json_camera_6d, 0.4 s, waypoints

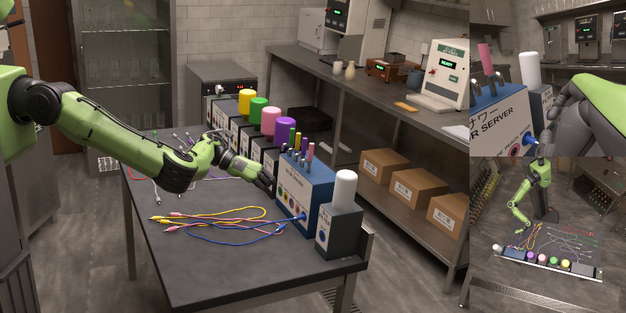R 108 85 1407, 65 57 49, 54 9 -83, 7, tips 18 31 106, 18 63 108, 6 43 74, -10 40 66. Base. Camera 845, 4 -90 -42
{"arm": {"position": [0.108, 0.085, 1.407], "rotation": [0.524, -0.814, 0.250, 0.545, 0.095, -0.833], "gripper": 0.007, "thumb": [0.018, 0.031, 0.106], "index": [0.018, 0.063, 0.108], "middle": [0.006, 0.043, 0.074], "ring": [-0.010, 0.040, 0.066]}, "base": [0.000, 0.000, 0.000]}

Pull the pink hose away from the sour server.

{"arm": {"position": [0.109, 0.084, 1.413], "rotation": [0.526, -0.810, 0.259, 0.545, 0.087, -0.834], "gripper": 0.008, "thumb": [0.018, 0.030, 0.106], "index": [0.017, 0.063, 0.108], "middle": [0.006, 0.043, 0.074], "ring": [-0.010, 0.040, 0.066]}, "base": [0.037, 0.000, -0.002]}
